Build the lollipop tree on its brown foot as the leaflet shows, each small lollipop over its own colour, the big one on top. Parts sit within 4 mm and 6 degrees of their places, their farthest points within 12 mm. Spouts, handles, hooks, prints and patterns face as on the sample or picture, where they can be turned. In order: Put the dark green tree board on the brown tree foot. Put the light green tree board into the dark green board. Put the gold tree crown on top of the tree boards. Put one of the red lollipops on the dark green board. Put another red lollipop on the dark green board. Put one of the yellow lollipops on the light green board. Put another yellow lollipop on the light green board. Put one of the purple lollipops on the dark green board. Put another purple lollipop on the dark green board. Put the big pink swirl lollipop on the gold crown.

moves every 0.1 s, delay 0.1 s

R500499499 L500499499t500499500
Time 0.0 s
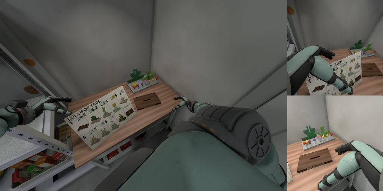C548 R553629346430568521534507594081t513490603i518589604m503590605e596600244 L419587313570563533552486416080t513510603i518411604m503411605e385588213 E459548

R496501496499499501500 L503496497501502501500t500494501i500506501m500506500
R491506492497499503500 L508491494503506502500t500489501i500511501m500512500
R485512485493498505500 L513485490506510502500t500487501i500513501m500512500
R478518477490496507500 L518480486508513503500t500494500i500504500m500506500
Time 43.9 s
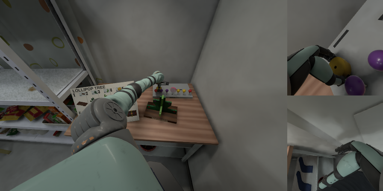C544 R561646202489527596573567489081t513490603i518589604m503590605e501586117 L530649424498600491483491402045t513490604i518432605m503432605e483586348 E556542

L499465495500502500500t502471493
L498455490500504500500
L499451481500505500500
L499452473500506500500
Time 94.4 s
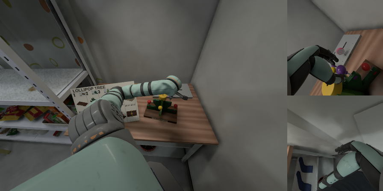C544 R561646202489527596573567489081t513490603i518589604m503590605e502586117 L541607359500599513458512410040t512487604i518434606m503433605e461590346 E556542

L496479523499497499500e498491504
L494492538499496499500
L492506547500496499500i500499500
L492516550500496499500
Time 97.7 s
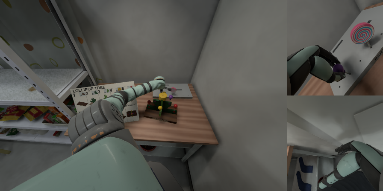C544 R561647202489527596573567489081t513490603i518589604m503590605e502586117 L534642409503599510474511404020t513480605i518447606m503447605e463596343 E556542

L500496499i499510497
L500489499
L500481499t501488497m500503499
L499473498
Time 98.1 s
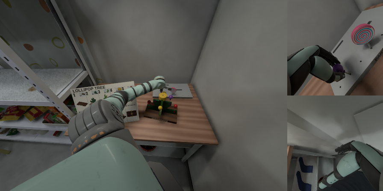C544 R561647202489527596573567489081t513490603i518589604m503590605e502586117 L534640409503599510474511404020t512480604i518448606m504447605e463595343 E556542

L498467496t502487497e493488507
L495462486500500501500i500510497e487487506
L491458477t502487497i500511496
L487460469501500501500t502485497i499512496m500504499
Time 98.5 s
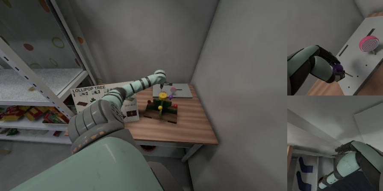C544 R561646202489527596573567489081t513490603i518589604m503590605e502586117 L533627406502599511474511404020t512479604i518448606m503447605e459591346 E556542

L485466462501500502500
L483471458
L482475457500500501500
L482478456501500502500
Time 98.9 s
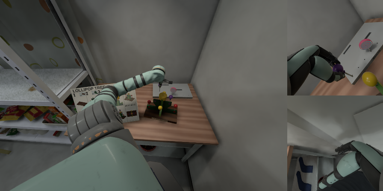C544 R561646202489527596573567489081t513490603i518589604m503590605e502586117 L526612391501599512474512404019t512479605i518448606m503447605e449587345 E556542

L482481455
L484487459
L486494465
L491502478500499501500
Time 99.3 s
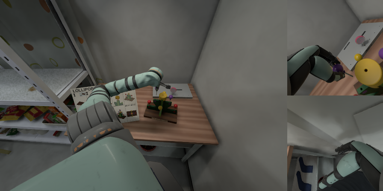C544 R561646202489527596573567489081t513490603i518589604m503590605e502586117 L519604372500599514473514405019t512479605i517448606m503447605e440584343 E556542

L497509490
L500507497499500501500
hold
hold
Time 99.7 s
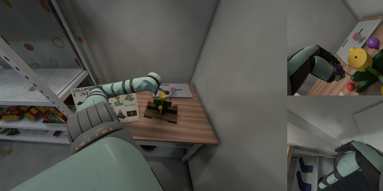C544 R561646202489527596573567489081t513490603i518589604m503590605e502586117 L516607366499599514474513404019t512479605i517448606m503447605e438584342 E556542

hold
L501502500500500498500
L501505501501500497500
L500507500502500498500
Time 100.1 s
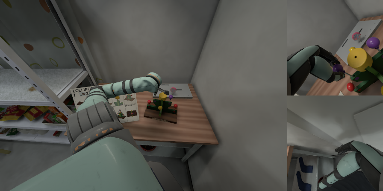C544 R561646202489527596573567489081t513490603i518589604m503590605e502586117 L516607367500599514474513404019t512479605i517448606m503447605e437585342 E556542

L500508499502500499500
L500509498502500499500
L500508497503500499500
L500504498
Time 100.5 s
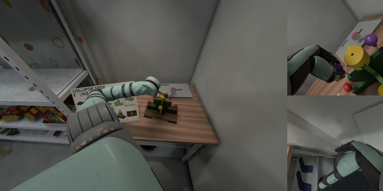C544 R561646202489527596573567489081t513490603i518589604m503590605e502586117 L516611366502599517474517405019t512479605i517448606m503447605e436587339 E556542

hold
hold
hold
L501499500500499500500t501493498i500506498m500502499
Lt500501500i500501500m500501500
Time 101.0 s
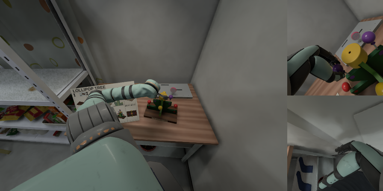C544 R561646202489527596573567489081t513490603i518589604m503590605e502586117 L516613366503598518474518405019t512479605i517448606m503447605e435588338 E556542

Li500499500m500499500
Lt500501500i500498500m500498500
Lt500501500i500498500m500497500
Lt500502500i500497500m500497500
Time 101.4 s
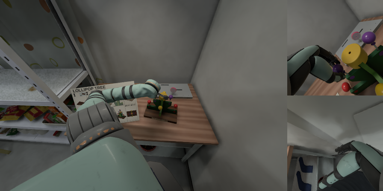C544 R561646202489527596573567489081t513490603i518589604m503590605e502586117 L516613366503598518475519405023t512481605i518446606m503446605e436589339 E556542

Lt500506500i500490499m500492500
L500497500t500503500i500492499
L500489498t501501500
L501482497i500499500
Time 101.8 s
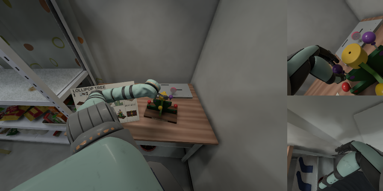C544 R561646202489527596573567489081t513490603i518589604m503590605e502586117 L516612366503598518475518405035t512485605i518438605m503438605e436588339 E556542

L506480503499501499500
L512483513498502498500m501500500
L520492527496504497500
L527500538494507495500
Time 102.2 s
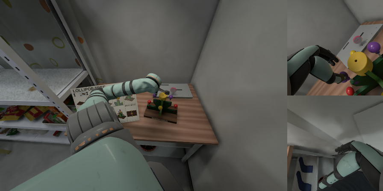C544 R561646202489527596573567489081t513490603i518589604m503590605e502586117 L519605368504598517474517405035t513485605i518437605m503437605e439586342 E556542

L530506543492508493500
L532509545492508492500
L533512544493509492500
L532514543493509492500
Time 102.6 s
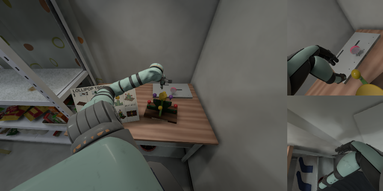C544 R561646202489527596573567489081t513490603i518589604m503590605e502586117 L532608386514599504465508407035t513485605i518437605m504437605e448587345 E556542

L532518541493509492500
L532522539494508492500
L530527532494508493500
L527529524495507494500
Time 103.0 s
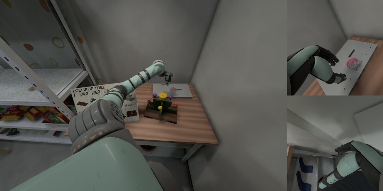C544 R561646202489527596573567489081t513490603i518589604m503590605e502586117 L546616404524596489453502412035t513485605i518437605m504437605e464589347 E556542

L519526512497504496500
L511520502
L504510498
hold
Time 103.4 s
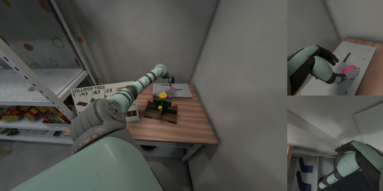C544 R561646202489527596573567489081t513490603i518589604m503590605e501586117 L555627410529594481447499415035t513485605i518437605m504437605e477590346 E556542

L499499499
hold
L501500499t500496500i500503500m500503500
L502506498500501499500t500494500i500505500m500505500
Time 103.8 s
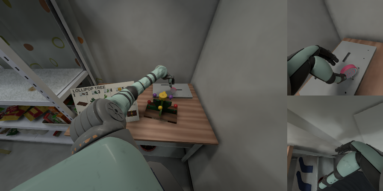C544 R561646202489527596573567489081t513490603i518589604m503590605e502586117 L555628410529594482447500415035t513485605i518437605m504437605e478591346 E556542

L504512497i500505500m500505500
L506517496t500495500i500505500m500505500
L507519495t500495500i500505500m500505500
L505516496t500495500i500505500m500505500
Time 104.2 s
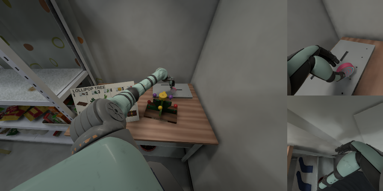C544 R561646202489527596573567489081t513490603i518589604m503590605e502586117 L557634409529594482446500416023t513479605i518443605m504442605e480592345 E556542

L503511497t500495500i500506500m500505500
L502505498t500495500i500506500m500505500
Lt499495500i500506500m500505500
L500498499t499494500i500506500m500506500
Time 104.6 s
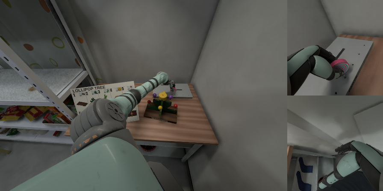C544 R561646202489527596573567489081t513490603i518589604m503590605e502586117 L559640408529594482446500416011t513473605i518449606m504448606e482594344 E556542

Lt500499499i500501499m500506499
Lt501493498i500504498m500501499
Lt501487495i499507497m500502498
Lt501482494i499510497m500503498
